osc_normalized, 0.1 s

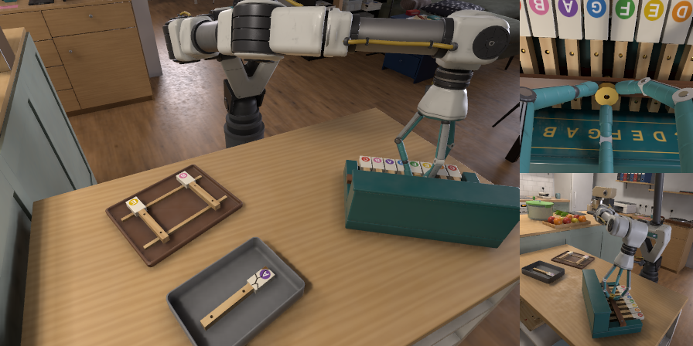R 690 156 73, 15 -10 -98, 86 50 8, 23, tips 0 -18 199, 16 9 199, -15 8 199. Base. Camera 1036 -367 536, -70 29 -65, 39 92 0

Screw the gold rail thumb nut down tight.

[0.000, 0.000, 0.000, 0.054, -0.044, -0.348, 0.91, 0.000, 0.000, 0.000, 0.000, 0.000, 0.000, 0.000, 0.000, 0.000, 0.000, 0.000, 0.000]
